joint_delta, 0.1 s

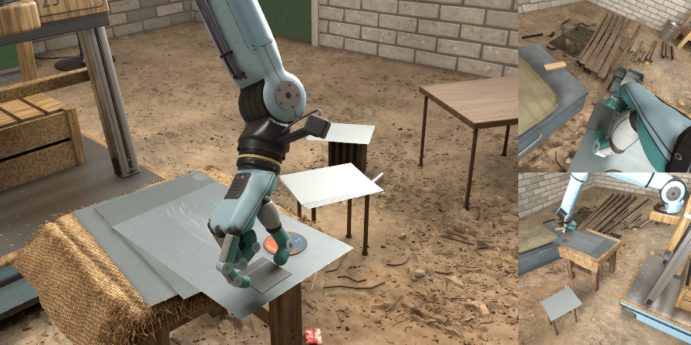R joints -16 69 -1 84 111 -42 -9, 967 0 347, 35 2 -94, 2 -100 -2, 31, tips 15 16 110, 15 78 111, 6 45 62, -10 43 56, -22 42 51. Torso joints 280. Camera 1430 -403 796, -68 59 -44, 67 74 -5

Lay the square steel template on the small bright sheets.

R494490499514494504504485t500503500i500496499m500500501r500500500l500500500
